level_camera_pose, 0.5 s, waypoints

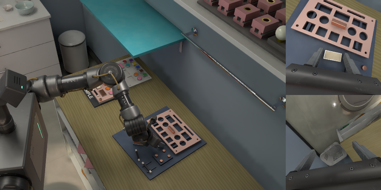R -54 1032 348, 0 100 0, -14 0 99, 110. L 72 1259 984, 43 81 39, 67 0 -74, 62. Base. Camera 1289, 0 69 72, 100 0 0
R486758337500600500486500599110 L518815496543581539567500426062 B500500500

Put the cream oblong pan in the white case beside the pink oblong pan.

L518815496544581538566500425056 B501500500
